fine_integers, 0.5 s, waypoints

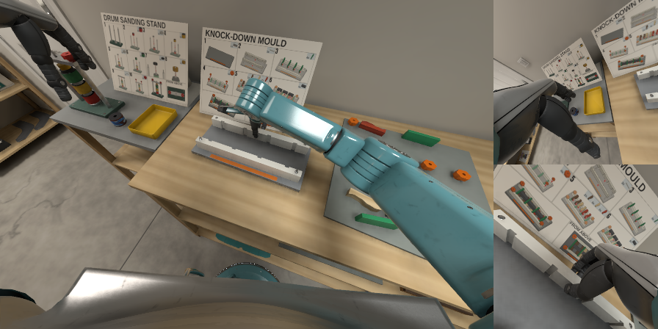R 594 -4 877, 0 2 -100, 94 -33 0, 17, tips 15 30 124, 21 62 125, 3 63 125. L 466 365 1121, 0 0 -100, -97 -25 0, 96, tips 15 12 123, 21 -106 124, 4 -106 125. Base. Camera 164 5 1292, 57 4 -82, 7 -100 0
59413,-354,87712,-25454,-18121,-276,1728,1467,3003,12424,2100,6201,12535,348,6261,12533,46608,36503,112135,24834,-19239,14,9600,1515,1198,12310,2121,-10567,12424,412,-10621,12529,0,0,0

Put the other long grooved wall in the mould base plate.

59449,-271,86951,-25449,-18119,-290,1968,1466,2904,12424,2108,6349,12561,343,6442,12545,46596,36494,112142,24834,-19241,18,9600,1513,1197,12310,2123,-10566,12424,412,-10620,12530,-8,-20,-1
